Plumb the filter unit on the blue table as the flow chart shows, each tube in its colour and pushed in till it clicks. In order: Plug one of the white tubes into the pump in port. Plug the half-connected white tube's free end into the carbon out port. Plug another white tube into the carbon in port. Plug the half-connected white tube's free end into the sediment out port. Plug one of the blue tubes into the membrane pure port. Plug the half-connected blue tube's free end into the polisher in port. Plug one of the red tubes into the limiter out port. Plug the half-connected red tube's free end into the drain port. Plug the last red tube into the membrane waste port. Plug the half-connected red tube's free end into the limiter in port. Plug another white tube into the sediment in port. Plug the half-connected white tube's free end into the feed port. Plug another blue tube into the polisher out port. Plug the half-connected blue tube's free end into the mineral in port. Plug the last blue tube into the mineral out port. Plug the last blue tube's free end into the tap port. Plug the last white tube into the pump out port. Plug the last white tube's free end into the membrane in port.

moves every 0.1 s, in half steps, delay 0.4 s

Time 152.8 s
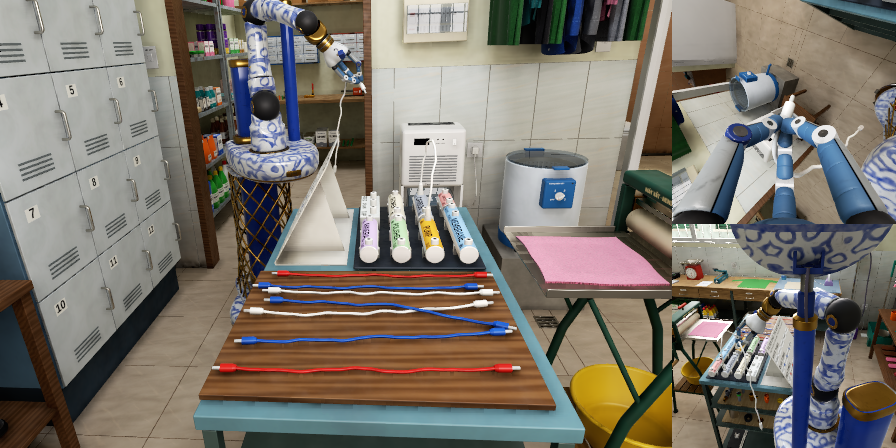C522 R515534673565575515426558533000t500491648i503502645m492506648e423475725

Ri490494493m515489490 B501511483
Rt500514492i489494492m516489489 B500511483
Rt500515492i488493492m517488489 B500511482
Rm517488488 B500512482
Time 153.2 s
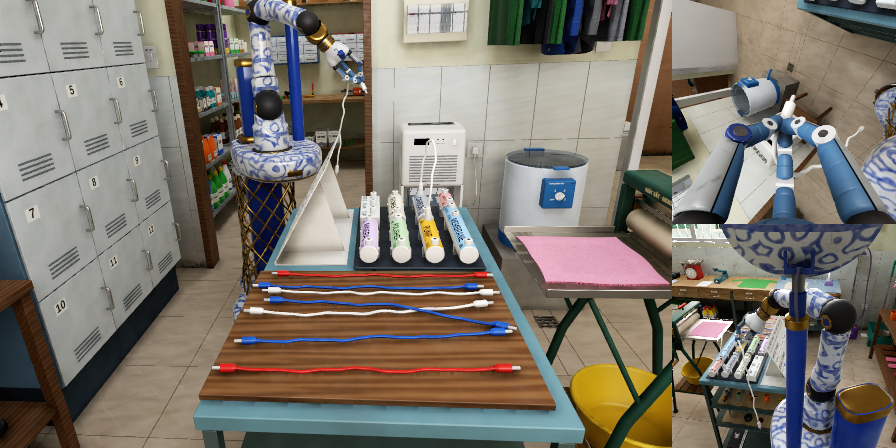C522 R516534670566575512427558536000t500491648i503502645m492506648e427475727

B500512482
B500511483
B500511483
B500510483
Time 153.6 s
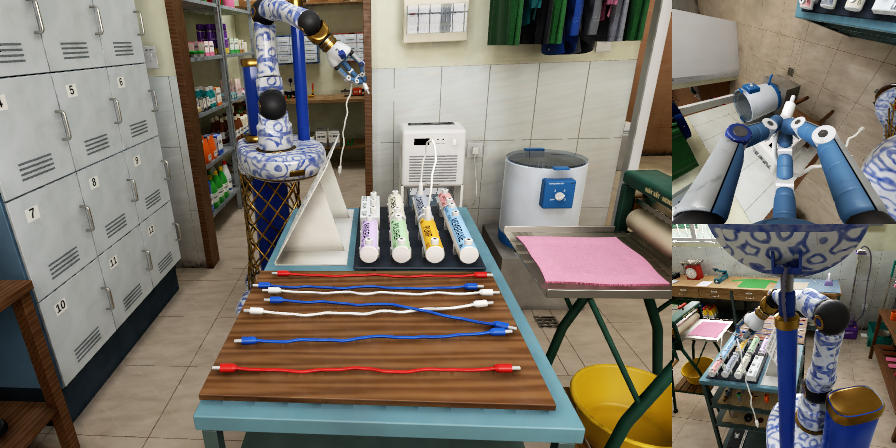C522 R518534667566575509429558540000t500491648i502502645m493506648e431475728

B500510484
B500510485
B500510485
B500509486
